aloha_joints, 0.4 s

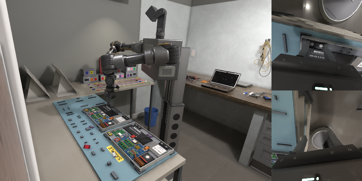R joints 90 53 -117 124 -67 -15 21, 387 -340 97, 0 0 -100, -68 -73 0, 70. L joints 80 -11 -112 85 -69 -9 33, 408 -58 42, 1 0 -100, -43 90 0, 46. Torso joints 823. Base. Camera 475 1141 570, -22 -92 -32, -98 21 5
[1.397, -0.200, -1.962, 1.492, -1.207, -0.151, 0.569, 0.41, 1.576, 0.918, -2.047, 2.165, -1.167, -0.254, 0.372, 0.63, 0.823, 0.000, 0.000, 0.000]

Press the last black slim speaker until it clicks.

[1.421, -0.181, -1.940, 1.540, -1.228, -0.145, 0.595, 0.41, 1.580, 0.919, -2.047, 2.170, -1.170, -0.252, 0.377, 0.63, 0.822, 0.000, 0.000, -0.001]
